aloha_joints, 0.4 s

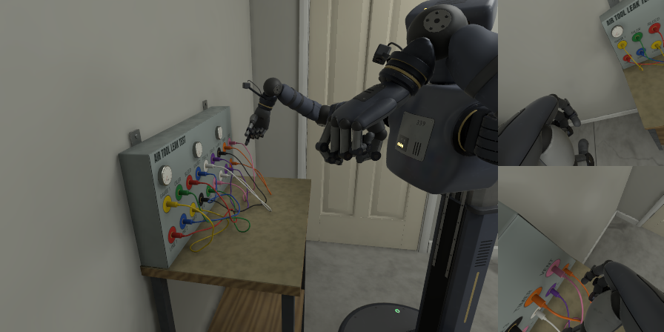R joints 37 69 -13 108 67 -100 134, 525 -427 1050, 55 49 -68, -8 -78 -62, 52, tips 15 0 124, 15 91 125, 6 44 74, -10 41 66, -22 39 59. L joints 94 68 -53 119 83 -101 46, 456 301 1188, 0 0 -100, -100 1 0, 11, tips 18 -28 106, 17 -66 108, 6 -43 74, -10 -40 66, -22 -39 59. Torso joints 680. Base. Camera 682 734 1369, -13 -93 -35, -99 15 -5
[1.639, 1.187, -0.919, 2.080, 1.443, -1.757, 0.807, 0.12, 0.018, -0.028, 0.106, 0.017, -0.066, 0.108, 0.006, -0.043, 0.074, -0.010, -0.040, 0.066, -0.022, -0.039, 0.059, 0.643, 1.201, -0.223, 1.886, 1.166, -1.741, 2.344, 0.54, 0.015, 0.000, 0.124, 0.015, 0.091, 0.125, 0.006, 0.044, 0.074, -0.010, 0.041, 0.066, -0.022, 0.039, 0.059, 0.680, 0.000, 0.000, 0.000]

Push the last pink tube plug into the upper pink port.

[1.638, 1.188, -0.919, 2.080, 1.443, -1.756, 0.807, 0.11, 0.018, -0.029, 0.106, 0.017, -0.065, 0.107, 0.006, -0.044, 0.074, -0.010, -0.040, 0.067, -0.021, -0.040, 0.058, 0.704, 1.185, -0.278, 1.978, 1.266, -1.777, 1.949, 0.51, 0.015, 0.003, 0.124, 0.015, 0.091, 0.125, 0.006, 0.043, 0.074, -0.010, 0.041, 0.067, -0.021, 0.040, 0.058, 0.680, 0.000, 0.000, 0.000]
